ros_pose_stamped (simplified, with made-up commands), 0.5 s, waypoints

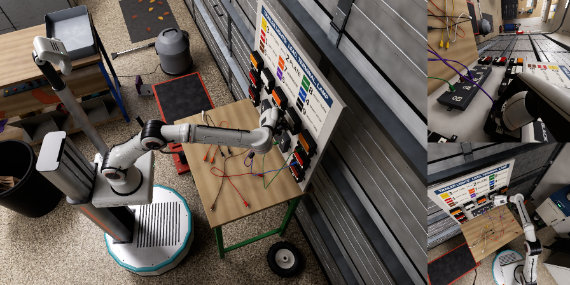R 859 115 357, 76 22 -61, -28 96 0, 0, tips 23 52 176, 23 80 178, 10 64 89, -14 61 80, -31 59 72. Base. Camera 557 -707 1564, -2 53 -85, 100 -5 -5
pose: {position: {x: 0.8585, y: 0.1155, z: 0.3569}, orientation: {x: -0.127, y: 0.888, z: 0.062, w: 0.438}}
gripper: {position: 0.0000}
thumb: {thumb_x: 0.0231, thumb_y: 0.0522, thumb_z: 0.1758}
index: {index_x: 0.0227, index_y: 0.0800, index_z: 0.1779}
middle: {middle_x: 0.0096, middle_y: 0.0635, middle_z: 0.0890}
ring: {ring_x: -0.0143, ring_y: 0.0606, ring_z: 0.0796}
little: {little_x: -0.0313, little_y: 0.0595, little_z: 0.0721}
base: {forward: 0.0000, left: 0.0000, turn_left: 0.000}

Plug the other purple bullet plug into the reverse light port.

pose: {position: {x: 0.8687, y: 0.1190, z: 0.3569}, orientation: {x: -0.127, y: 0.883, z: 0.062, w: 0.447}}
thumb: {thumb_x: 0.0232, thumb_y: 0.0741, thumb_z: 0.1678}
index: {index_x: 0.0270, index_y: 0.0590, index_z: 0.1701}
middle: {middle_x: 0.0095, middle_y: 0.0633, middle_z: 0.0888}
ring: {ring_x: -0.0144, ring_y: 0.0606, ring_z: 0.0794}
little: {little_x: -0.0307, little_y: 0.0595, little_z: 0.0719}
base: {forward: 0.0000, left: 0.0006, turn_left: 0.000}
